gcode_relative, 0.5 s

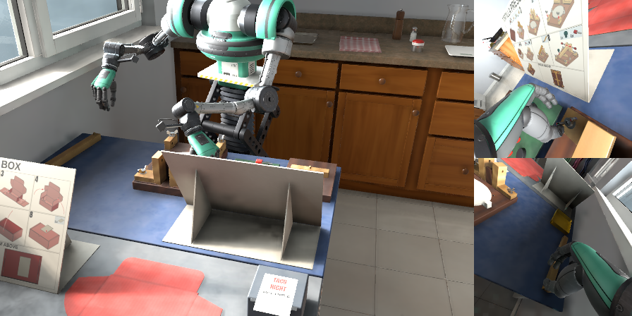R 398 -331 907, 0 0 -100, 98 20 0, 28, tips 15 25 125, 24 68 125, 6 68 125, -10 41 66, -21 39 60. L 551 214 826, -1 0 -100, -28 -96 1, 43, tips 15 -16 125, 24 -74 125, 6 -75 126, -10 -40 64, -22 -40 58. Base. Camera 1572 941 1542, -76 -45 -46, -51 86 0

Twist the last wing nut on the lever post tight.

T2 G91 G1 X29.5 Y3.0 Z-0.3 A0.0 B0.0 C0.0 S37.9
T2 M100 (thumb) 0.7 -1.4 -1.0
T2 M100 (ring) 0.0 0.1 1.7
T2 M100 (little) 0.7 1.0 1.6
